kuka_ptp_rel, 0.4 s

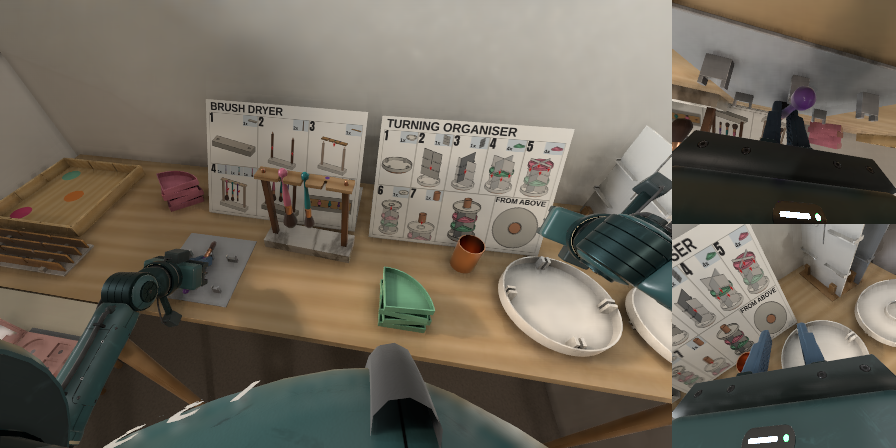R joints 35 58 -44 124 13 -85 -105, 513 -329 212, 75 -33 -57, -41 -91 -2, 37. L joints -13 23 13 105 31 -45 -7, 465 391 23, 78 0 -63, 0 100 0, 9. Torso joints 426. Base. Head 10 46. Camera 109 13 575, 69 12 -72, 17 -99 0

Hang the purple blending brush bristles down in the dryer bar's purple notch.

L: PTP_REL {A1 -1.95, A2 0.67, A3 1.71, A4 4.75, A5 0.22, A6 -3.00, A7 1.56}
L: GRIP(0.3)
